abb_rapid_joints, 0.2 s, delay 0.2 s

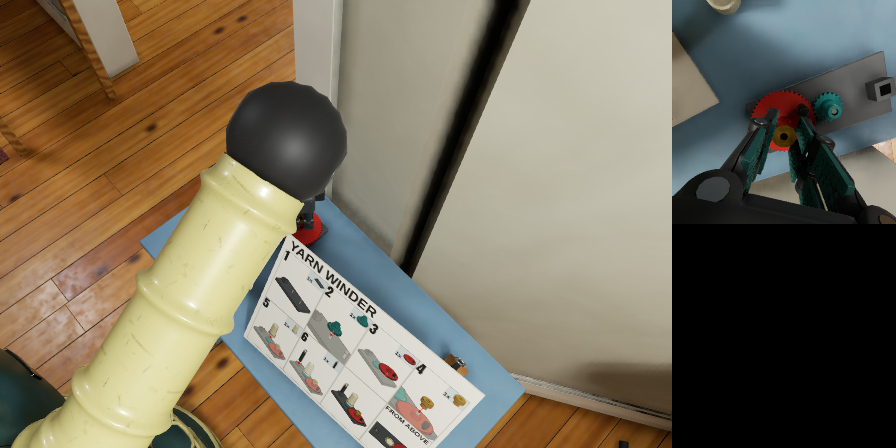R joints 121 1 19 100 -37 -27 90, 731 -68 70, 0 1 -100, 74 67 1, 24. Torso joints 726. Camera 298 -434 1167, 38 24 -89, 59 -80 4
MoveAbsJ [121.1,1.2,18.5,99.9,-37.2,-27.4,90.5], vmax, fine, tool0;
g_MoveTo 24.3;
Set_torso [726.1];

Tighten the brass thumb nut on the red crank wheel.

MoveAbsJ [123.3,-6.0,11.7,100.2,-16.9,-23.2,125.6], vmax, fine, tool0;
g_MoveTo 36.4;
